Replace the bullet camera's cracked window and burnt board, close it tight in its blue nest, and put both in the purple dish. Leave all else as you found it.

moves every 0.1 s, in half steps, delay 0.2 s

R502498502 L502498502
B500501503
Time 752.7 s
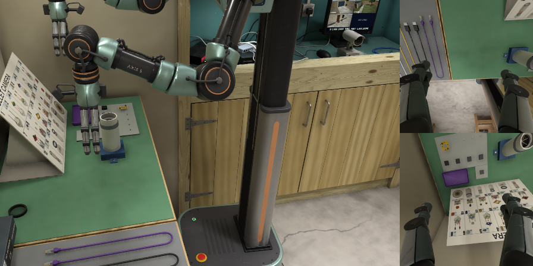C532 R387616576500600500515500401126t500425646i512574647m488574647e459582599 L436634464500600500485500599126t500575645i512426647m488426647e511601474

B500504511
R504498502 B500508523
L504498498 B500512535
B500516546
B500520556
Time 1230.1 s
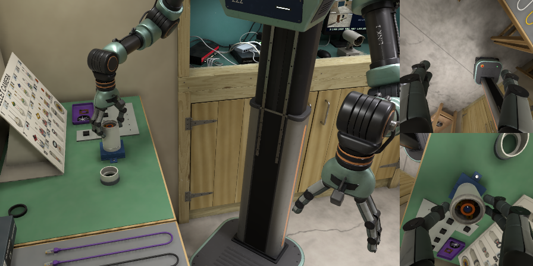C532 R430670529500600500450500414061t500460645i512539646m488539646e470600598 L568634387500600500418500558126t500575645i512426647m488426647e612601447

hold
Rt500504500i500496500m500496500
Rt500507500i500493500m500493500
Rt500508500
Rt500518496i500487498m500486498
Rt500528491i500479495m500478495
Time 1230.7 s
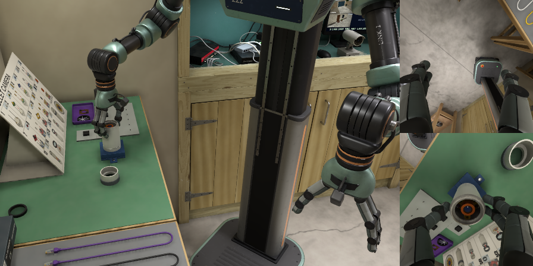C532 R430670529500600500455500411054t500464645i512535646m488536647e470600598 L568634387500600500418500558126t500575645i512426647m488426647e612601447

Rt500530489i500477494m500475493
R502498502500506500500t500532488i500474493m500472492
R502498502500542500500t500532489
R502498500500582500500t500531489
R502498500500604500500i500474493
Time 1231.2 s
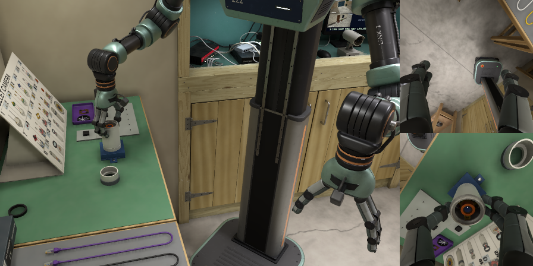C532 R430671529500600500451500413050t500467644i512534646m488535646e470600598 L568634387500600500418500558126t500575645i512426647m488426647e612601447

R502498500500610500500
R502498500500608500500
R502498500500602500500
R502498502500568500500
hold
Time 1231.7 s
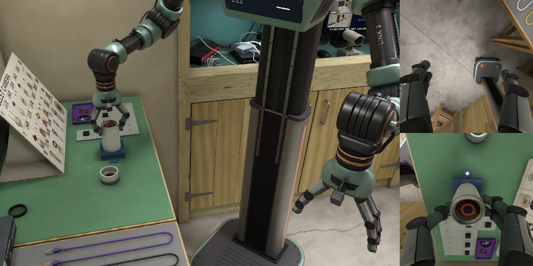C532 R430671529500600500401500486050t500467644i512534646m488535646e470600597 L568634386500600500418500558126t500575645i512426647m488426647e612601447

hold
hold
R502498502500510500500
R502498502500520500500
R502498502500524500500
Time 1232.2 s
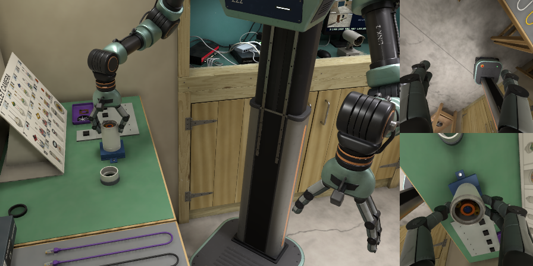C532 R430671529500600500400500506050t500467644i512534646m488535646e470600597 L568634386500600500418500558126t500575645i512426647m488426647e612601447

R502498502500524500500
R502498502500524500500
R502498502500524500500
R502498502500524500500
R502498502500526500500
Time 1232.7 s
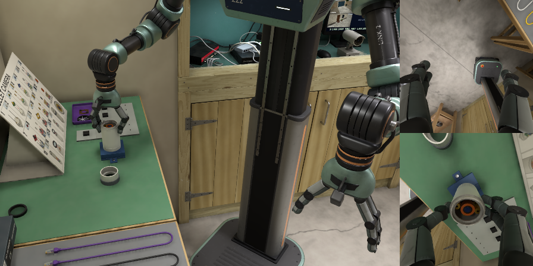C532 R430671529499600500404499527050t500467644i512534646m488535646e470600597 L568634386500600500418500558126t500575645i512426647m488426647e612601447

R502498502500526500500
R502498502500526500500
R502498502500524500500
R502498502498524500500
R502498502498526500500
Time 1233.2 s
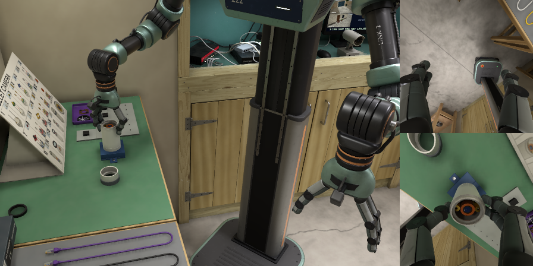C532 R430671529499600500412499548050t500467644i512534646m488535646e470600597 L568634386500600500418500558126t500575645i512426647m488426647e612601447

R502498502500526500500
R502498502500520500500
R502498502500514500500
R502498502500510500500
R502498502500510500500
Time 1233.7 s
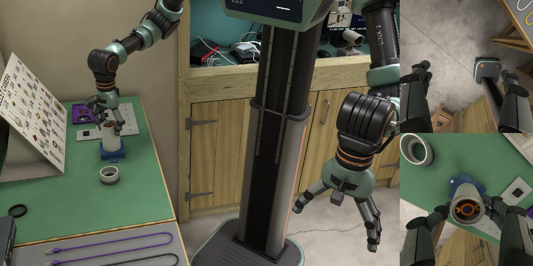C532 R430671529499600500422500563050t500467644i512533646m488534646e470600597 L568634386500600500418500558126t500575645i512426647m488426647e612601447

R502498502500510500500
R502498502500510500500
R502498502500498500500
hold
hold
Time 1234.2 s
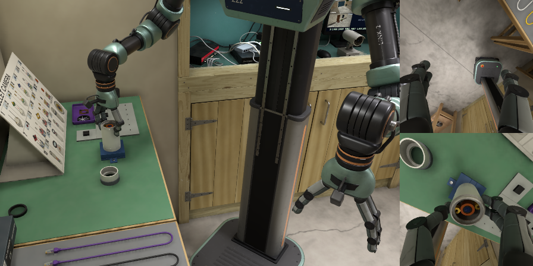C532 R430671529499600500425499566049t500467644i512533646m488534646e470600597 L568634386500600500418500558126t500575645i512426647m488426647e612601447

hold
hold
hold
R502498502500502500500t500516496i500487497m500486497
R502498502500500500500t500499500i500499500m500499500
R502498502500502500500t500499500i500501500m500501500
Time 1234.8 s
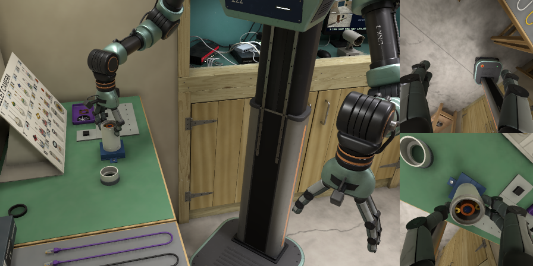C532 R430671529499600500423499564050t500467645i512534646m488534646e470600597 L568634386500600500418500558126t500575645i512426647m488426647e612601447

R502496502t500498500i500503500m500503500
R502482502500504500500t500497500i500504500m500504500
R502464500t500493500i500507500m500507500
R502450500t500493500m500505500
R500444502i500504500
